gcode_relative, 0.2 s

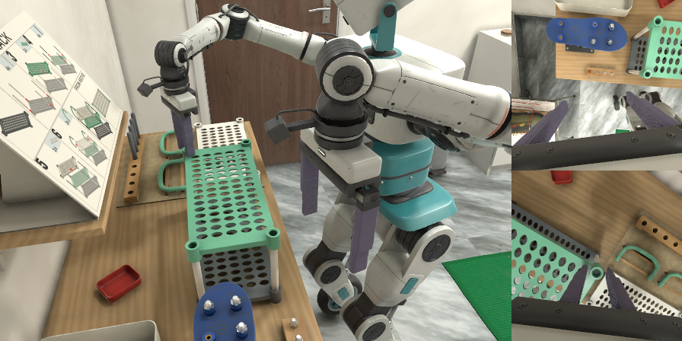R 533 -187 210, 0 1 -100, 16 -99 -1, 41. L 439 400 345, 0 0 -100, 0 -100 0, 128. Base. Camera 709 802 786, -29 -78 -56, -92 39 -5

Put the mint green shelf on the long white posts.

T1 G91 G1 X0.0 Y0.0 Z0.0 A0.0 B0.0 C0.0 S49.2
